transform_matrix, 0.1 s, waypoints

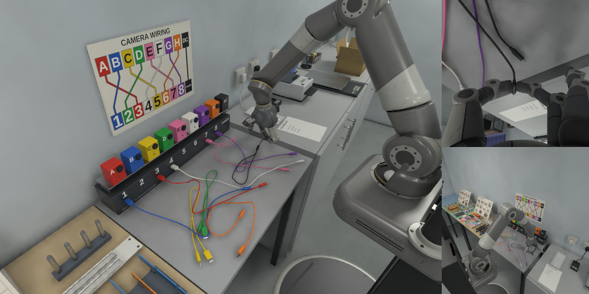R 564 -62 902, -3 -26 -97, 95 -31 5, 3, tips 0 -16 158, 30 103 172, 0 10 161, -30 105 172. Base. Camera 1 725 1558, 59 -54 -60, -67 -75 1
matrix: 0.314 0.949 -0.030 0.564 0.914 -0.311 -0.260 -0.062 -0.256 0.054 -0.965 0.902; gripper: 0.003; thumb: 0.000 -0.016 0.158; index: 0.030 0.103 0.172; middle: 0.000 0.010 0.161; ring: -0.030 0.105 0.172
base: 0.000 0.000 0.000

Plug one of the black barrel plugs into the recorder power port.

matrix: 0.313 0.949 -0.032 0.564 0.914 -0.311 -0.261 -0.061 -0.257 0.052 -0.965 0.910; gripper: 0.000; thumb: 0.000 -0.012 0.156; index: 0.030 0.096 0.176; middle: 0.000 0.004 0.157; ring: -0.030 0.096 0.175
base: 0.000 0.000 0.001
